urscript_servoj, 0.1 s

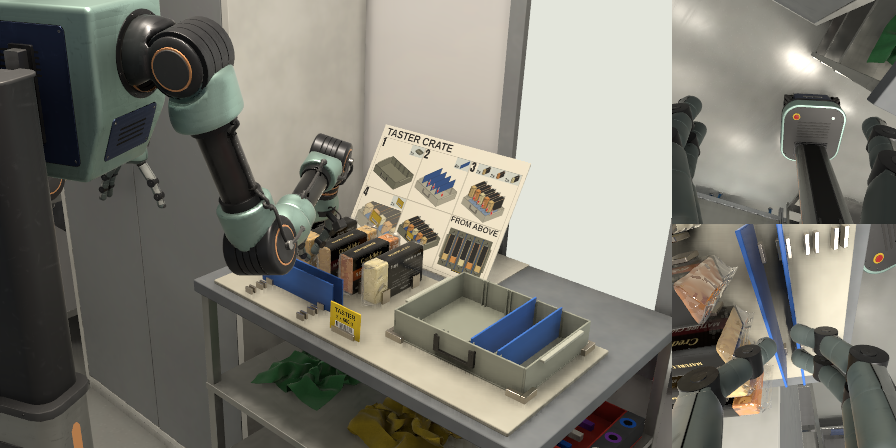R joints 7 12 99 27 -96 -146, 484 -242 126, 14 25 -96, -87 50 0, 11, tips 0 -15 146, 12 13 146, -12 13 146. L joints 22 -4 88 -4 -110 90, 524 215 160, -1 0 -100, 0 -100 0, 126, tips 0 75 145, 12 -74 147, -12 -74 147. Torso joints 904. Base. Camera -911 -841 843, 86 33 -40, 36 -93 1
servoj([0.1176, 0.2098, 1.7266, 0.4633, -1.6819, -2.5406]) # right
rq_move(233) # right
set_thumb([0.000, -0.015, 0.146]) # right
set_index([0.012, 0.013, 0.146]) # right
set_middle([-0.012, 0.013, 0.146]) # right
servoj([0.3775, -0.0665, 1.5388, -0.0705, -1.9215, 1.5723]) # left
rq_move(0) # left
set_thumb([0.000, 0.075, 0.145]) # left
set_index([0.012, -0.074, 0.147]) # left
set_middle([-0.012, -0.074, 0.147]) # left
set_torso([0.904])
set_base([0.000, 0.000, 0.0000])

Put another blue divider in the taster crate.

servoj([0.1443, 0.1079, 1.6848, 0.3522, -1.7098, -2.6567]) # right
servoj([0.3763, -0.0677, 1.5414, -0.0715, -1.9226, 1.5723]) # left
set_base([0.000, 0.000, 0.0001])
